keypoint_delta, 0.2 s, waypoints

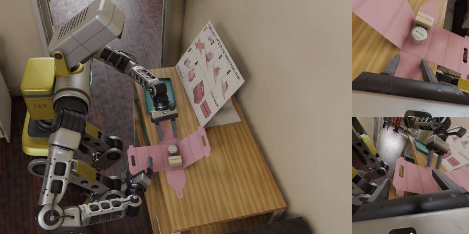R -65 1294 842, 4 26 96, 75 -64 15, 110. L 52 1299 1005, 25 74 -63, -93 0 -36, 55. Base. Camera 1316, 5 76 65, 100 -6 0

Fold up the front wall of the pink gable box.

R528491509498503500503495501 L500503500506501504492501499 B500500500
